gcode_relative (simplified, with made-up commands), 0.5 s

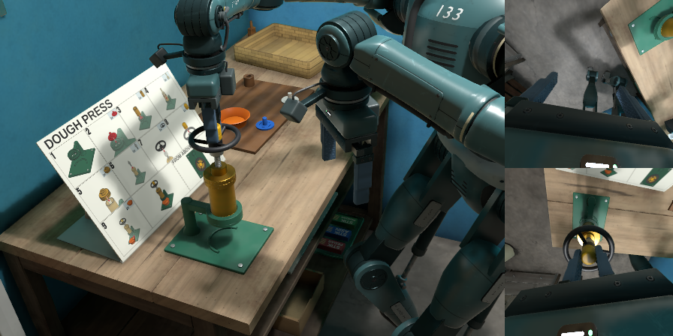R 529 8 264, 0 0 -100, -38 -93 0, 25. L 377 225 275, 0 0 -100, 0 -100 0, 110. Base. Camera 660 873 767, -18 -81 -56, -96 27 -8

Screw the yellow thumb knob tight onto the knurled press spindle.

T1 G91 G1 X-0.1 Y0.3 Z-0.3 A0.2 B0.2 C-59.6 S0.0
